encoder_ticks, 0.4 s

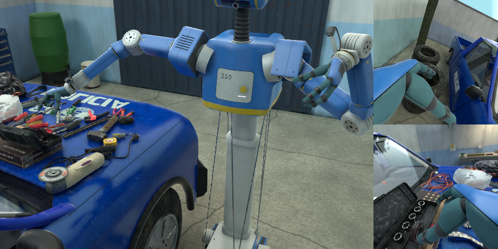R joints -47 91 2 64 41 2 136, 327 -872 227, 73 -1 -68, -1 -100 0, 60, tips 15 -4 124, 15 98 126, 6 44 74. L joints 28 58 30 121 82 -95 85, 490 299 557, 27 -82 -51, -89 -41 19, 96, tips 15 12 123, 21 -106 124, 4 -106 125. Torso joints 871. Base. Camera 1495 369 924, -82 -35 -45, -39 92 -1
1516,3087,2075,2773,2519,2071,3591,60,15,-4,124,15,98,126,6,44,74,2363,2705,2395,3429,2983,963,3015,96,15,12,123,21,-106,124,4,-106,125,871,0,0,2048

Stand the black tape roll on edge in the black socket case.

1445,3095,2132,2785,2530,2081,3595,61,15,-4,124,15,99,126,6,44,74,2364,2705,2393,3428,2982,963,3015,96,15,12,123,21,-106,124,4,-106,125,871,0,0,2048
